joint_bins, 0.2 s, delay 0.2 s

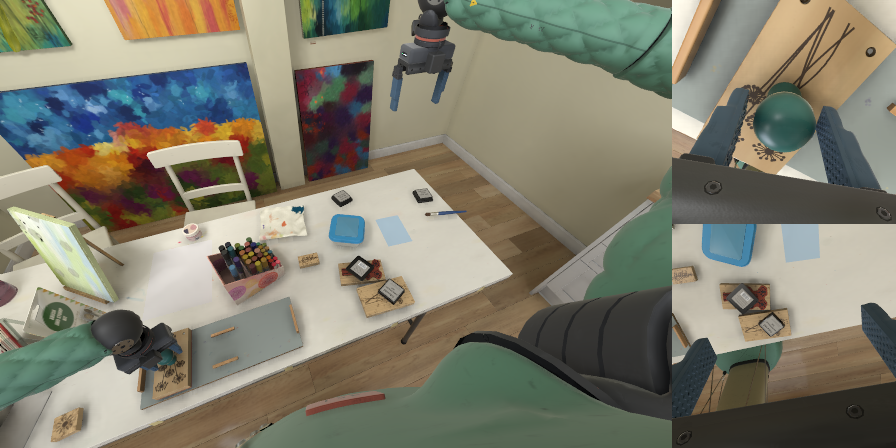R joints 107 71 -94 113 -81 98 -138, 672 -442 549, 0 0 -100, 0 -100 0, 110. L joints 51 70 -94 128 53 -68 87, 461 337 73, 0 0 -100, 36 -93 0, 52. Torso joints 817. Base. Camera 134 -28 833, 61 -23 -76, -35 -94 0

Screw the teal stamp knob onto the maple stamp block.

128 128 128 128 128 128 128 255 125 128 131 128 126 128 183 121 129 128 128 128
